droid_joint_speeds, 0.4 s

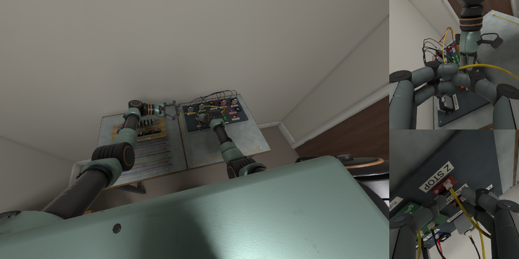R joints 15 -4 69 5 -52 -58, 620 -172 55, 53 14 -84, 44 80 41, 19, tips 0 -19 146, 12 17 146, -12 17 147. L joints 42 -5 34 69 -82 -52, 606 -39 218, 0 -95 -31, -77 20 -61, 0, tips 0 5 129, 12 -3 131, -12 -3 131. Torso joints 889. Base. Camera 120 -15 812, 50 -11 -86, -22 -98 0

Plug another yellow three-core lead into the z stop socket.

[0.02, 0.00, 0.00, -0.01, -0.02, 0.01, 0.85, 0.000, 0.000, 0.000, 0.000, 0.000, 0.000, 0.000, 0.000, 0.000, 0.00, 0.00, 0.01, 0.00, 0.00, 0.00, 1.00, 0.000, 0.000, 0.000, 0.000, 0.000, 0.000, 0.000, 0.000, 0.000, 0.000, 0.000, 0.000, 0.000]
